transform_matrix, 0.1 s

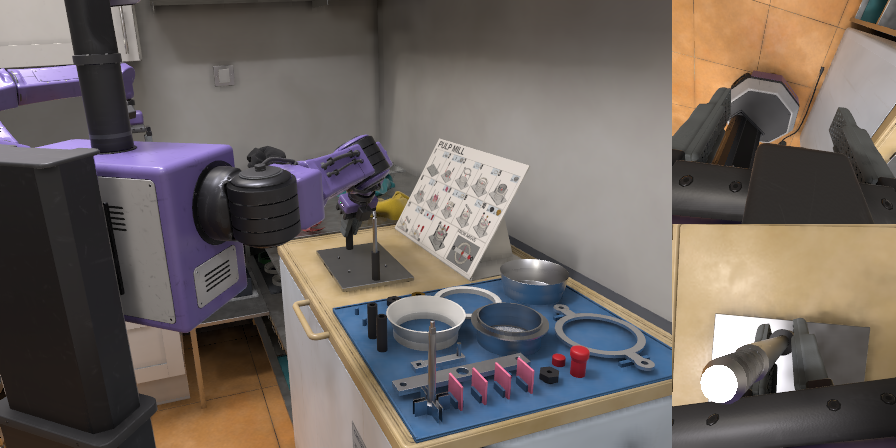R 729 -103 68, 30 39 -87, 80 -60 0, 19. L 469 380 293, 0 0 -100, 70 -71 0, 94. Base. Camera -587 -645 567, 87 38 -32, 39 -92 -5
right matrix: 0.518 0.801 0.299 0.729 0.698 -0.598 0.394 -0.103 0.494 0.004 -0.869 0.068; gripper: 0.019
left matrix: 0.710 0.704 0.001 0.469 0.704 -0.710 0.004 0.380 0.004 -0.003 -1.000 0.293; gripper: 0.094
base: 0.000 0.000 0.000

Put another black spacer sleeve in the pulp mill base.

right matrix: 0.519 0.801 0.297 0.729 0.698 -0.598 0.393 -0.103 0.493 0.004 -0.870 0.066; gripper: 0.030
left matrix: 0.710 0.704 0.000 0.470 0.704 -0.710 0.005 0.380 0.003 -0.003 -1.000 0.292
